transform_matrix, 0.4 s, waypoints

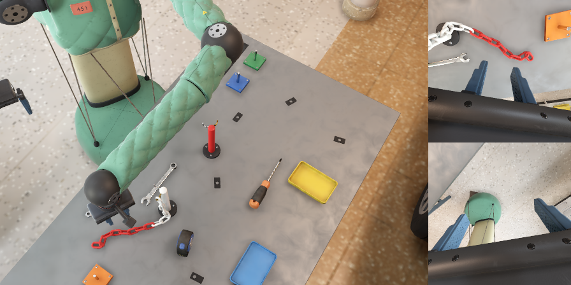R 526 -369 335, 0 0 -100, 0 -100 0, 110. L 843 -210 150, 0 0 -100, 8 -100 0, 40. Base. Camera 1349 -173 1397, -42 22 -88, 45 89 1
right matrix: 1.000 0.000 -0.002 0.526 0.000 -1.000 0.000 -0.369 -0.002 0.000 -1.000 0.335; gripper: 0.110
left matrix: 0.997 0.076 -0.004 0.843 0.076 -0.997 0.004 -0.210 -0.004 -0.004 -1.000 0.150; gripper: 0.040
base: 0.000 0.000 0.000

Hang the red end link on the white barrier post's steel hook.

right matrix: 1.000 0.000 -0.001 0.525 0.000 -1.000 -0.001 -0.369 -0.001 0.001 -1.000 0.335
left matrix: 0.861 0.508 0.002 0.838 0.508 -0.861 0.004 -0.269 0.003 -0.003 -1.000 0.114
